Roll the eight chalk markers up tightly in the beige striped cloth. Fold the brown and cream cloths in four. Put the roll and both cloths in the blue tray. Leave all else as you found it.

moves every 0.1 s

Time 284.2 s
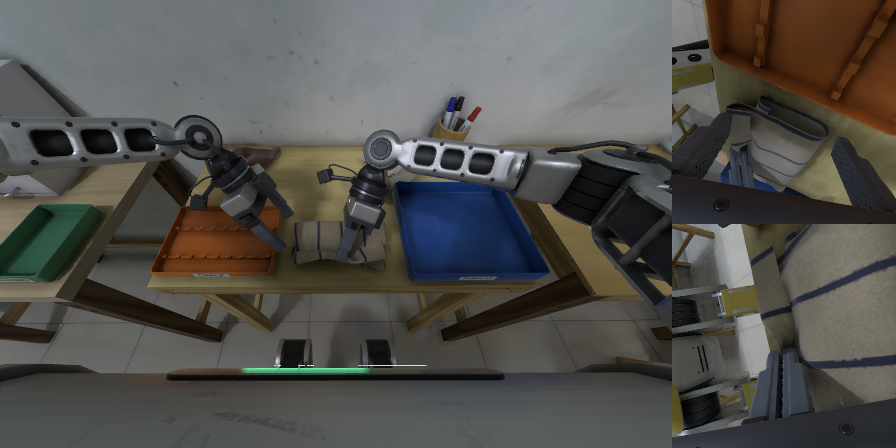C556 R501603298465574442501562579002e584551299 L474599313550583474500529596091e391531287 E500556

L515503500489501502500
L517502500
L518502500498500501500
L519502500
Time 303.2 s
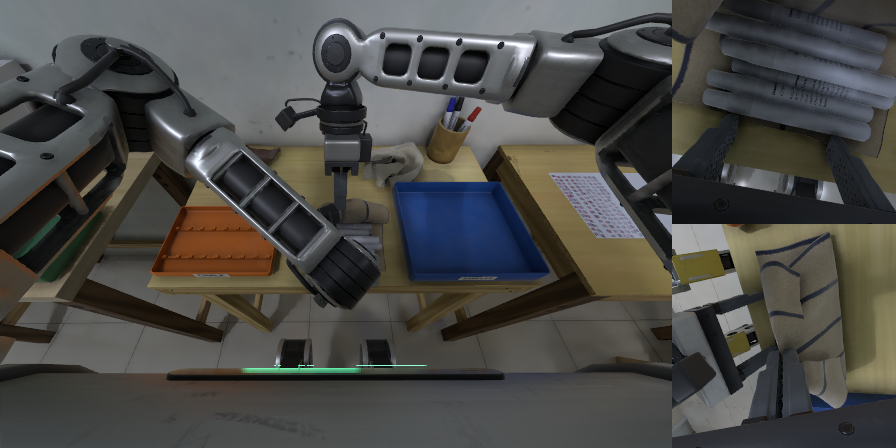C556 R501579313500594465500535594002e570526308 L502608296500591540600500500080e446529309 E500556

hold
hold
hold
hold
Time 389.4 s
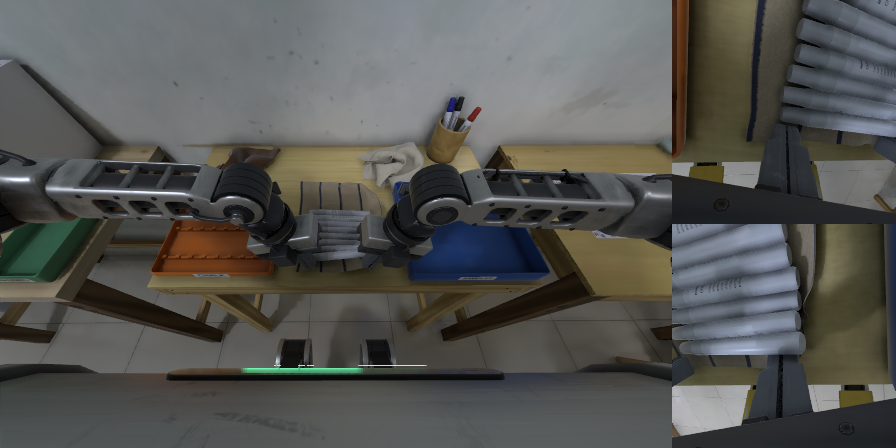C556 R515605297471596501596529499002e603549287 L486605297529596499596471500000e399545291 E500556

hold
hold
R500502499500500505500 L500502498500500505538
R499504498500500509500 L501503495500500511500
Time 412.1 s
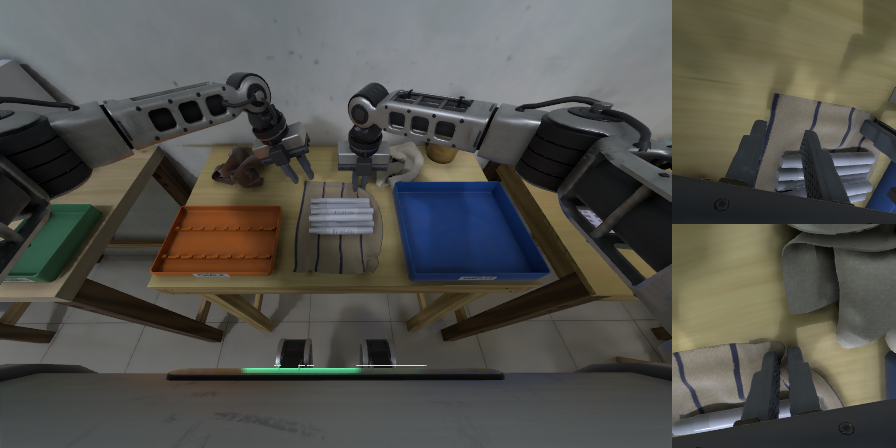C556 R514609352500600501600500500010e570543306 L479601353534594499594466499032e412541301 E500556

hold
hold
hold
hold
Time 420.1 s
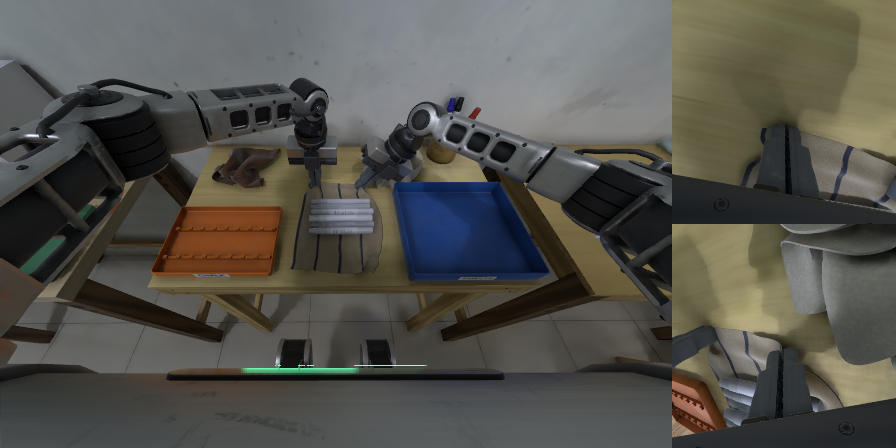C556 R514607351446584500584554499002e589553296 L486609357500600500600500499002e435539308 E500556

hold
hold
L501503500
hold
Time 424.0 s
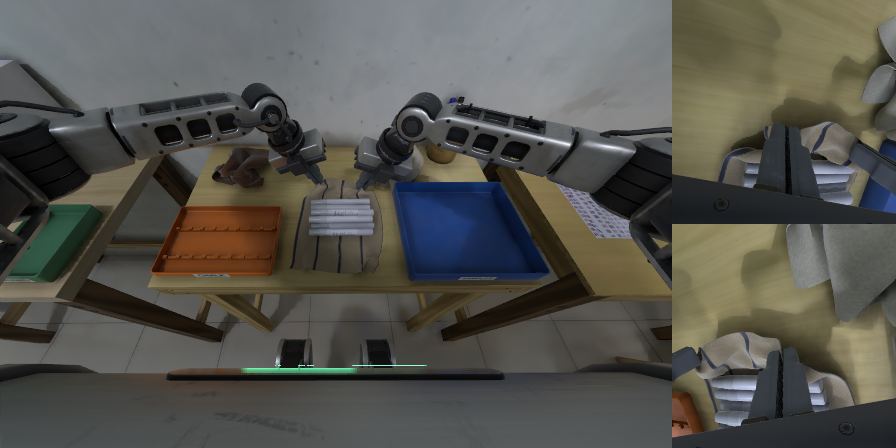C556 R514602347465592516593536499002e592546296 L489600351536592515593464500002e411541300 E500556

L500499499
R500500500
hold
hold
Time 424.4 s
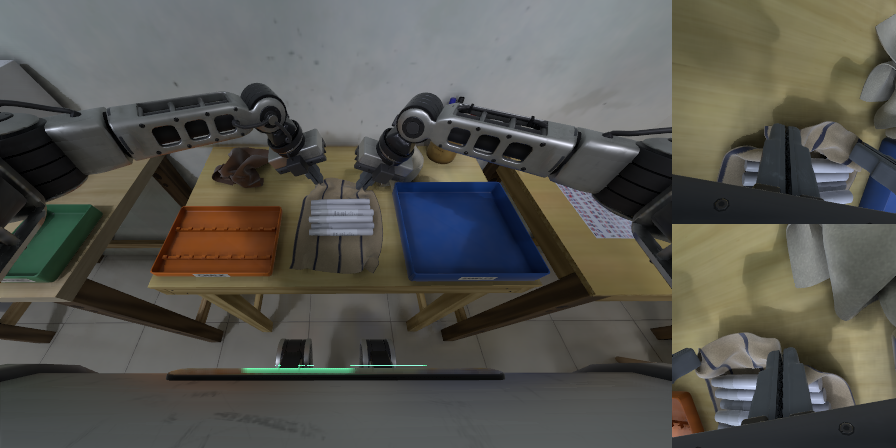C556 R514602347465592517593536499002e593546296 L489600350535592516593464499002e411541300 E500556

hold
hold
hold
hold
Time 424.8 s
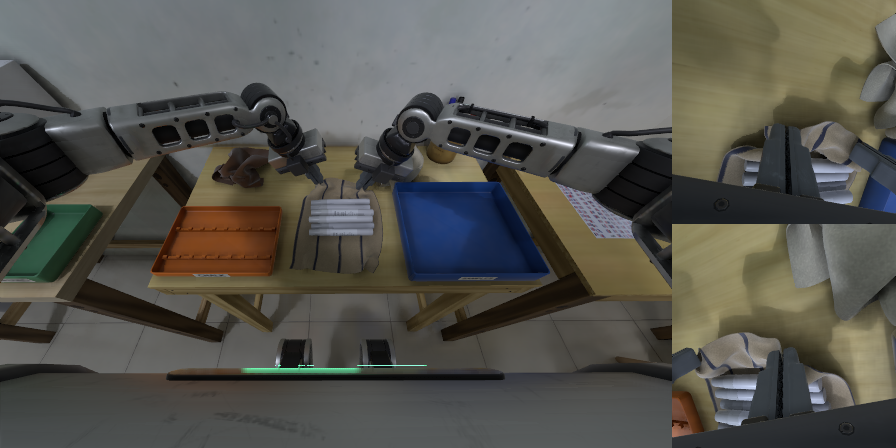C556 R514602347465592517593536499002e593546296 L489600350535592516593464499002e411541300 E500556

hold
hold
R500498500502501500500 L500497499502499500500
R500495499504501500500 L500494497503498500500
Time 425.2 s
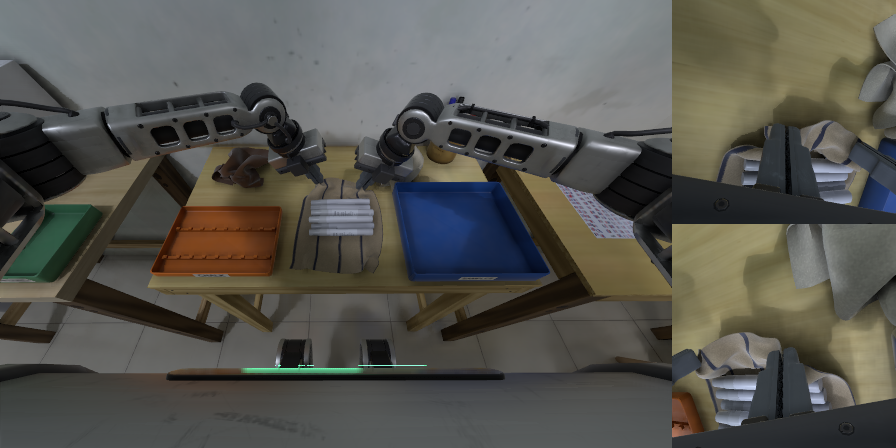C556 R514601347465592518593536499002e593546296 L489600350535592518593464500002e410541300 E500556

R500493498504501500500 L500492497504498500500
R500494499504502500500 L500493497504499500500
R500494499504502500500 L500494497504499500500
R500495498504501500500 L500494497504498500500e494494498
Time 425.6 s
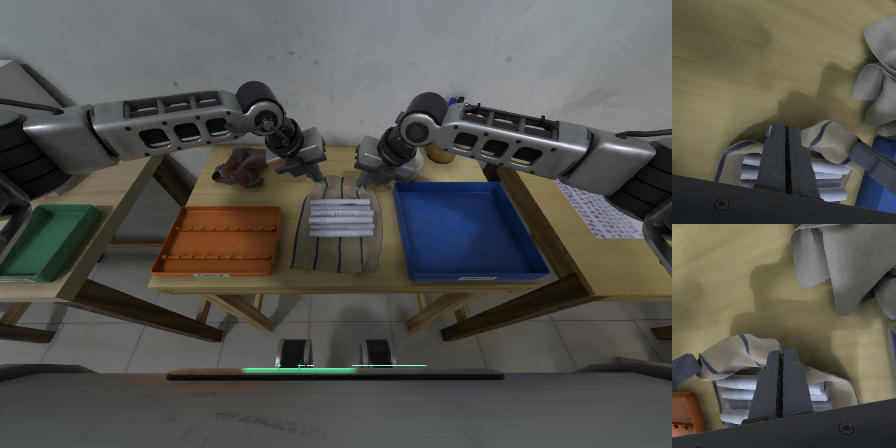C556 R514599346465591525593536499002e595545295 L489597349535591524593464500002e408539299 E500556

R500495498504501500500 L500494496504498500500
R500496498503502500500 L500494496504499500500
R500495497503501500500 L500495496503499500500
R500496497504501500500 L500496496503499500500
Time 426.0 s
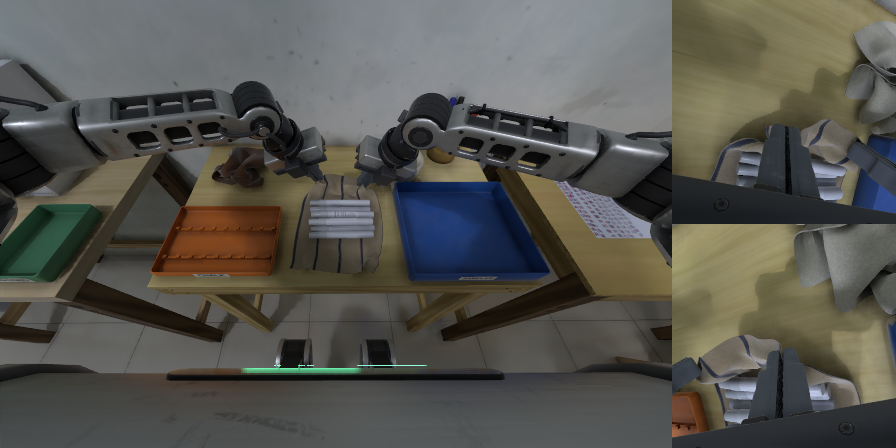C556 R514596345466589531593536500002e596545294 L489594347534589530593464500002e406537298 E500556

R500496497504501500500 L500496496503499500500
R500497496503502500500 L500496495503498500500
R500497497503502500500 L500496495504498500500
R500497496503501500500 L500497495504499500500
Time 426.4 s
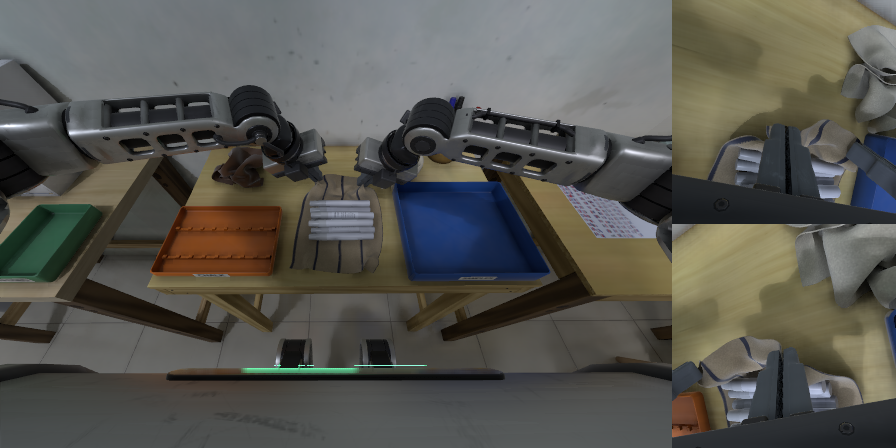C556 R514595343467587536593536499002e598545293 L489592345533587536593464500002e405537298 E500556

R500497496503501500500 L500497495503499500500
R500497495504501500500 L500497495503499500500
R500497495504501500500 L500497494503499500500
R500497496503501500500 L500498494503499500500
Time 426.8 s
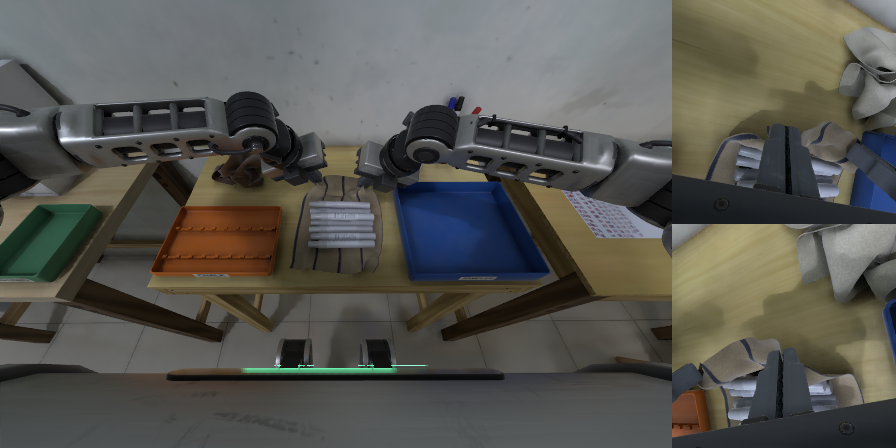C556 R514593341467585541593536500002e599545292 L489591343533585540593464500002e403537297 E500556

R500499497502501500500 L500499497502499500500
R500500499 L500500499
hold
hold
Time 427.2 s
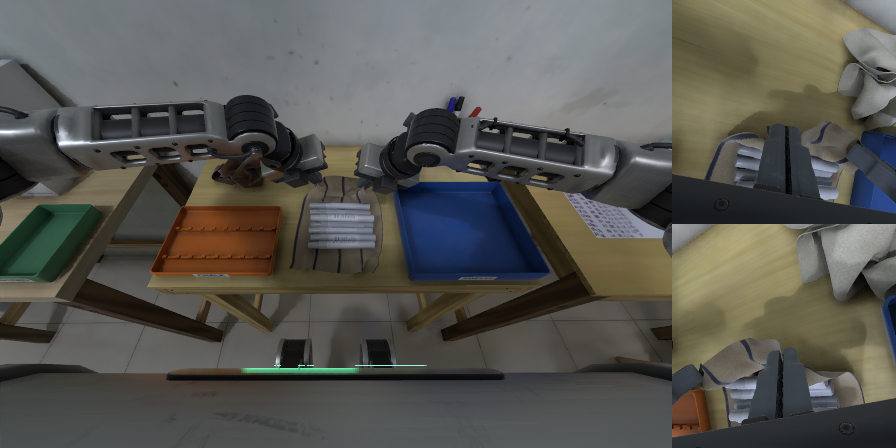C556 R514593341468584543593536499002e599545291 L489590342532585542593464500002e403537296 E500556

hold
hold
hold
hold
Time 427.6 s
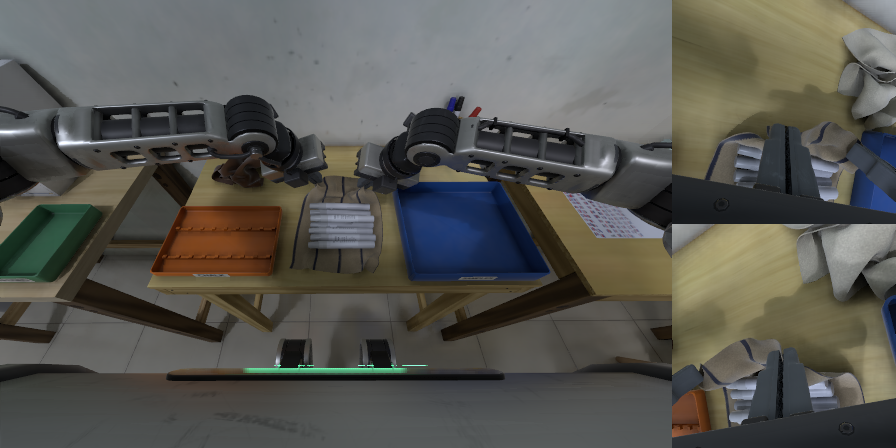C556 R514593341468584543593536500002e599545291 L489590342532585541593464500002e403537296 E500556

hold
hold
hold
hold
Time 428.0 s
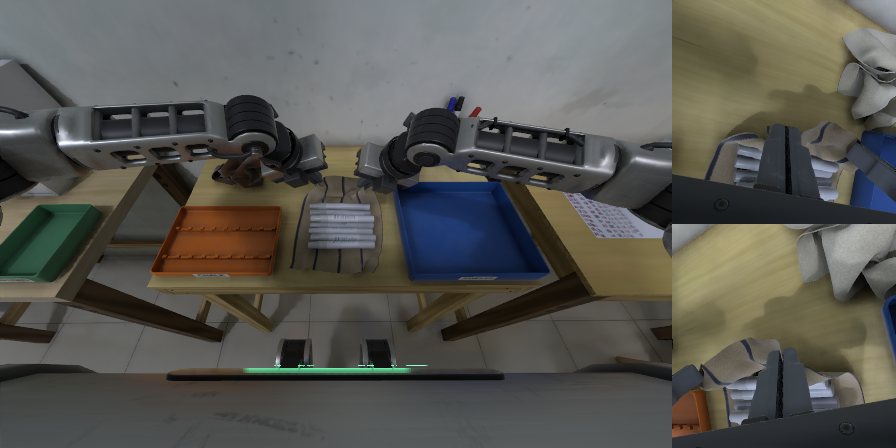C556 R514593341468584543593536500002e599545291 L489590342532585541593464500002e403537296 E500556

hold
hold
hold
hold
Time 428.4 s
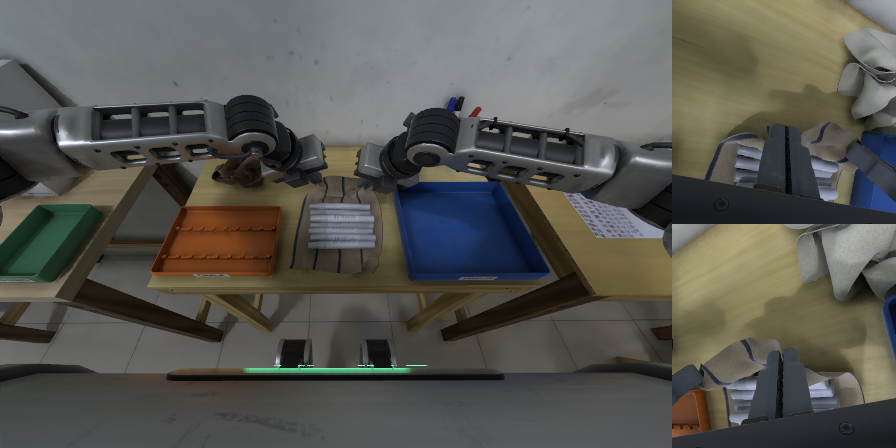C556 R514593341468584543593536500002e599545291 L489590342532585541593464500002e403537296 E500556

R500500500499500500500
R500503502497499500500 L500503503498501500500
R500505504495498500500 L499506506495502500500
R500507506495498500500e496496504 L500508508494502500500
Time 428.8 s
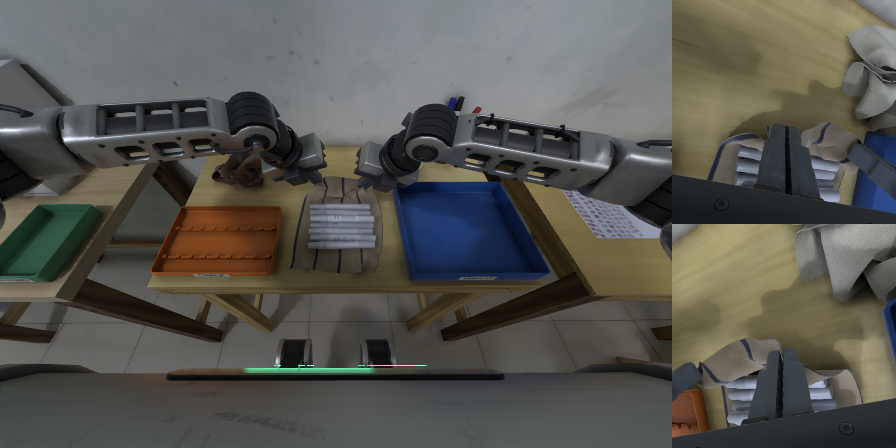C556 R514595342467587538593536499002e599545292 L489592344533587537593465500002e404537297 E500556

R500506506495498500500 L500507507494502500500
R500506505494498500500 L500507507494502500500
R500507505494498500500 L500508508495502500500
R500508506494497500500 L500509508494503500500
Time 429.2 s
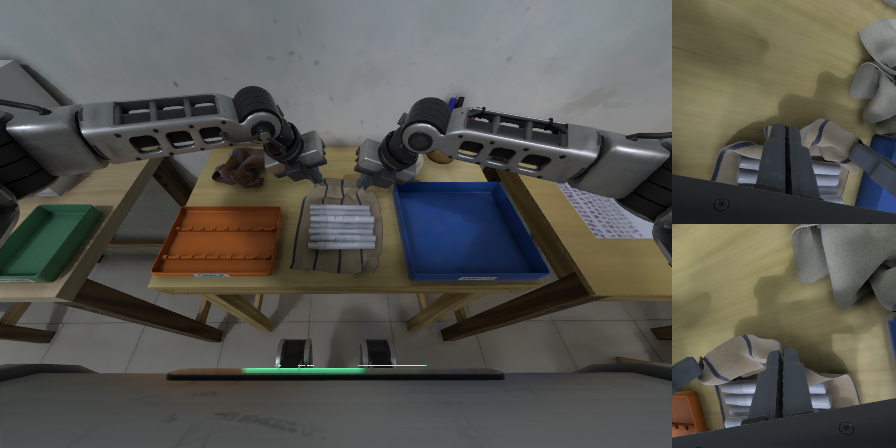C556 R514598345466589529593536499002e597544294 L489596347534590528594465500002e406538298 E500556

R500508506493497500500 L500508508493503500500
R500508506492497500500 L500508509493503500500
R500508506493497500500 L500509509493503500500
R500508506493497500500 L500510508493502500500
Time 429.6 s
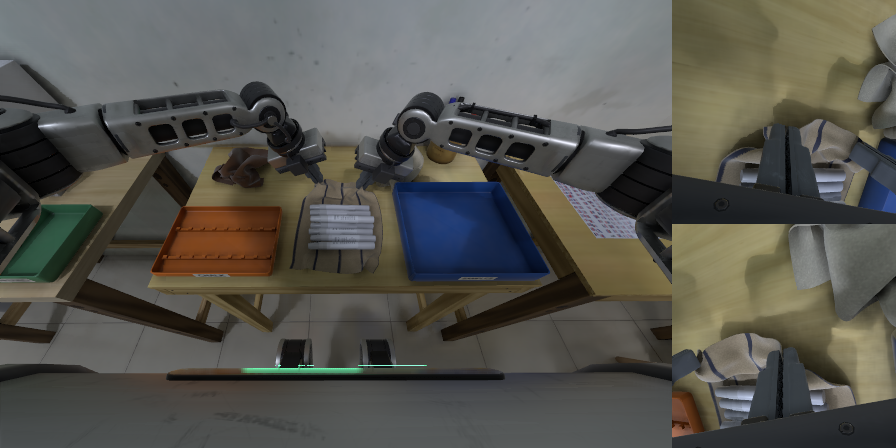C556 R514602347465592518593536500002e593545296 L489600351535592517594465500002e410540300 E500556

R500507506493498500500 L500510507493502500500
R500506506494498500500 L500509507494502500500
R501506505495498500500 L500508506495502500500
R501506505495498500500 L500508506495502500500
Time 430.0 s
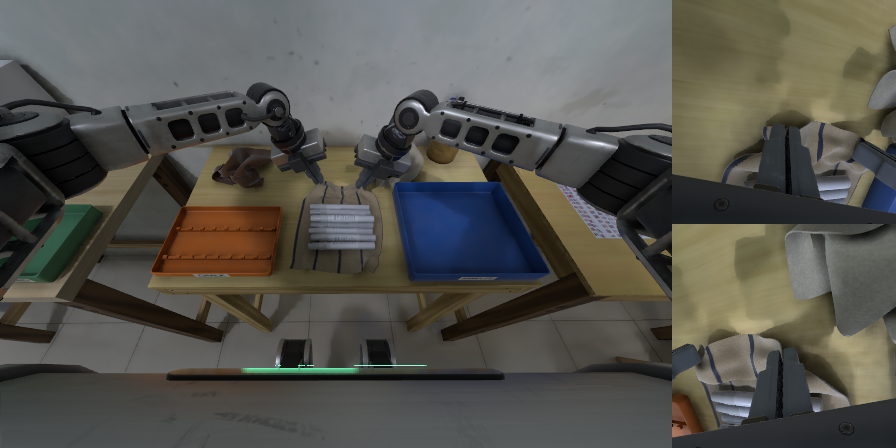C556 R514604349464593508593536499002e589546298 L489603353535593507594465500002e415542302 E500556

R502506505495498500500 L500508506495502500500
R501506505495498500500 L500508505495502500500
R502505504495498500500 L499507504495502500500
L500504503
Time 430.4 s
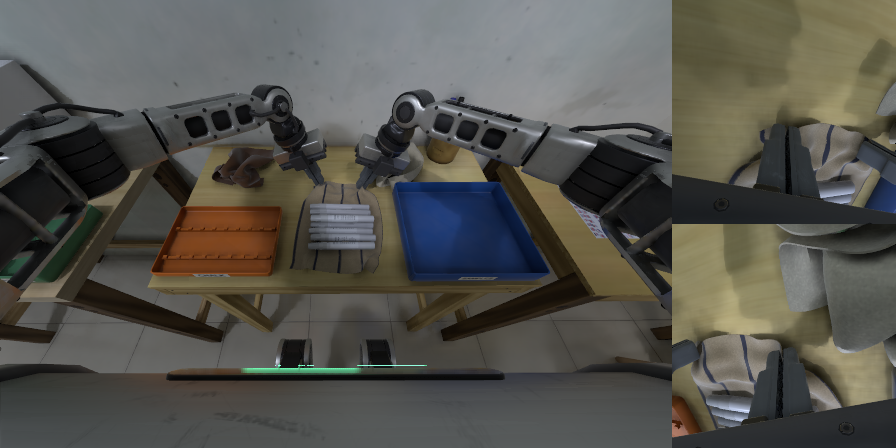C556 R515607351464593500593536500002e585547299 L489607356536593499593464500002e420544303 E500556

R500501501
L500500500
R500500500
R500500500500500500520 L500500500500500500520
hold
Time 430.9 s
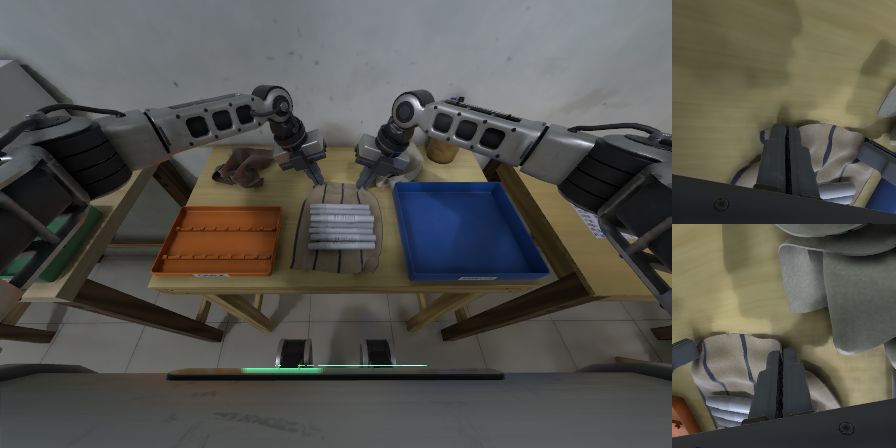C556 R515607351464593500593536500010e585547300 L489607356536593499593464500010e421544304 E500556

L500500500
hold
hold
hold
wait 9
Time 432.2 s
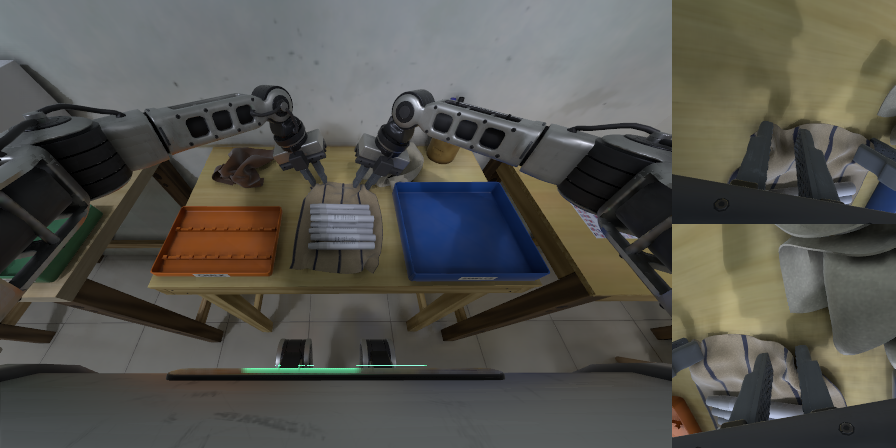C556 R515607351464593500593536500022e585547300 L489607356536593499593464500022e421544304 E500556

R502490499501498500500 L497491499
R503480499502496500500 L494482499
R503479499502495500500 L492480498
R501486499502493499500 L492484496
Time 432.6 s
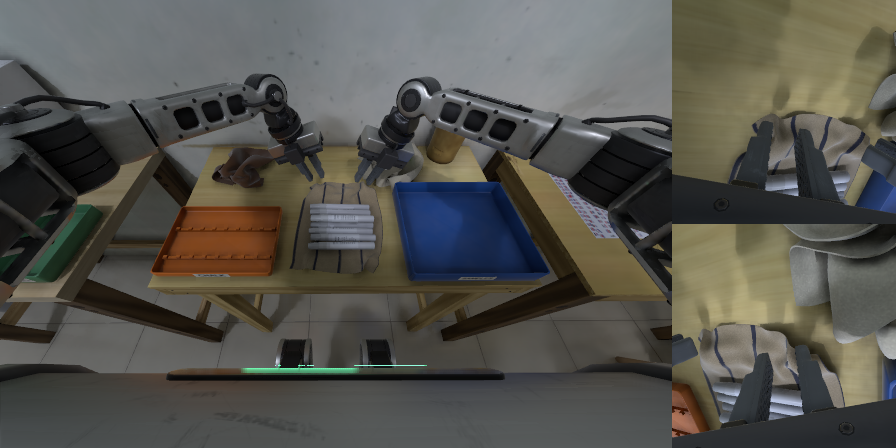C556 R516601351464593501593536504022e587545300 L487602355536593500593464500022e418541303 E500556

R500493499503489498500 L492487494502499501500e486489497
R499497499504486497500e496493504 L492488491504499502500
R500500499504484496500 L492490485505498502500
R499500500504483496500 L491490480506498502500
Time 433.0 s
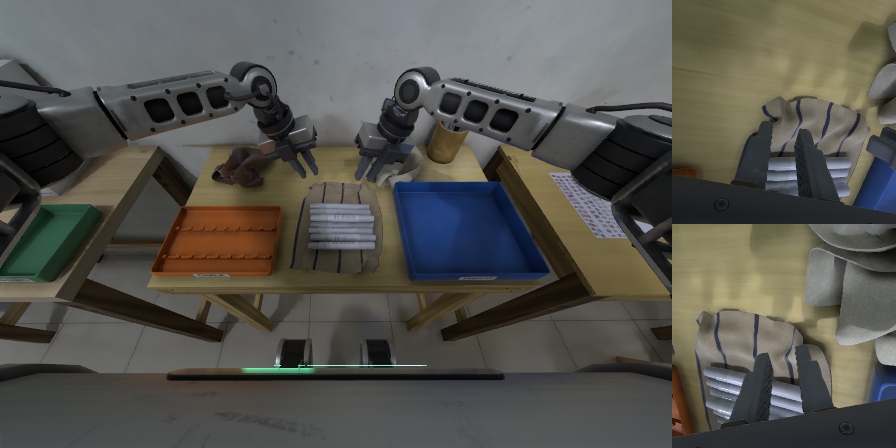C556 R516598351468595499592531525022e585542301 L483596351534594505594466500022e411537301 E500556

R499501499505483496500 L491491476506498502500
R498500499505483496500 L491492473505499502500
R498500499505483496500 L491493470505499503500
R498500500505483496500 L492493469505498503500
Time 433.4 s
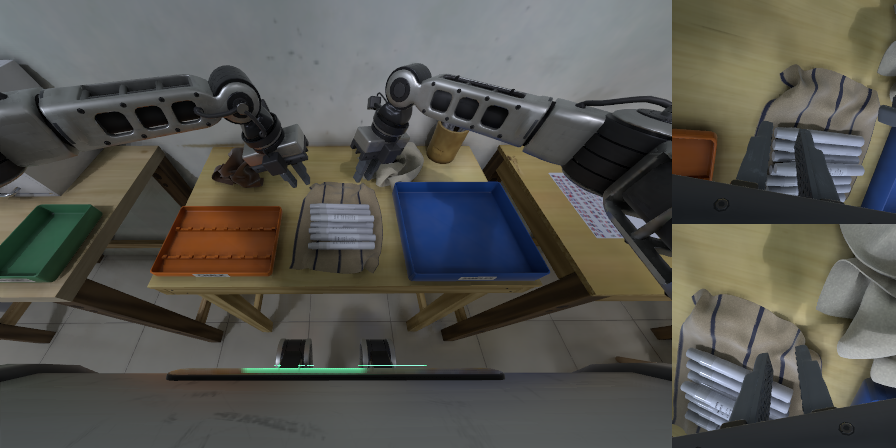C556 R515599350474596498584524549022e583541302 L479592340530594514595470499022e401534295 E500556

R498500500505483495500 L494495469505498502500
R498500500504484495500 L494497469505498502500
R497500500504484496500 L495497471505498502500
R497500499504483496500 L498498474505499503500
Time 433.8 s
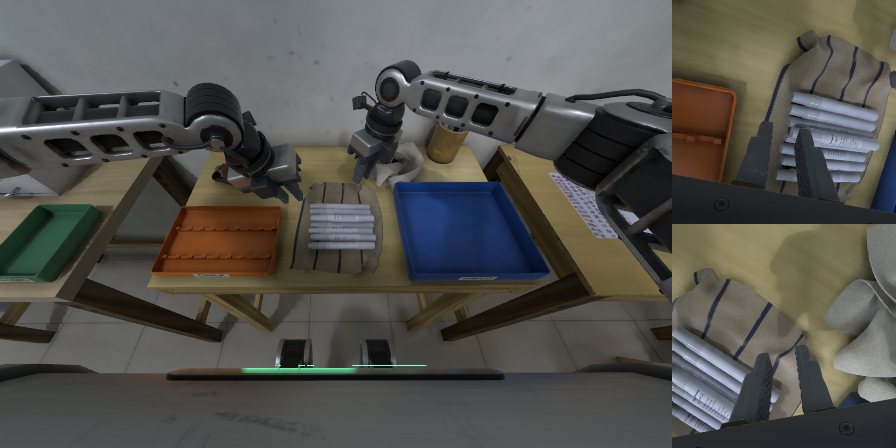C556 R515598350480598499572515567022e580540304 L477590328527594522596472500022e394532290 E500556

R496500499504482496500 L501500476506499505500
R495501499503482496500 L503501477506499506500
R494502499502482496500e487494506 L508502478506499507500
R492502499501482495500 L512503479507499507500e520501517
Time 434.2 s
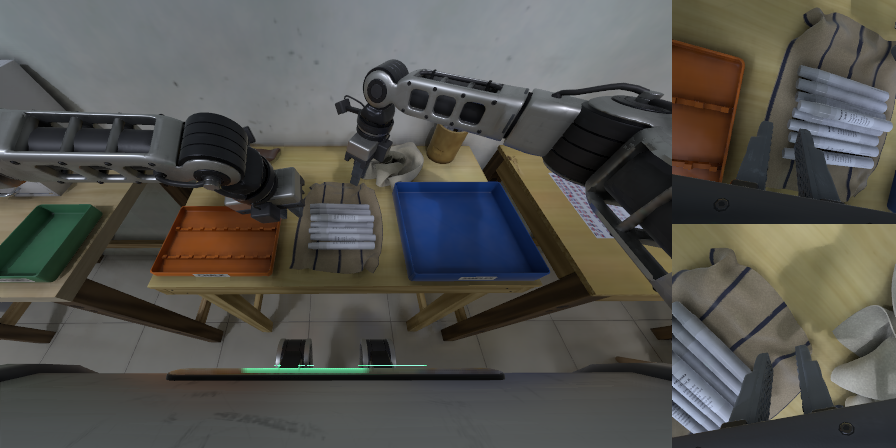C556 R512599350487599499549507587022e576539305 L478590316518593532598481499022e396533292 E500556

R490503500501482495500 L515503479507499507500e529500521
R488504499502481496500 L518504480507499507500
R487504499502481496500 L521505480507500507500
R487504499502482495500 L523507479507500507500
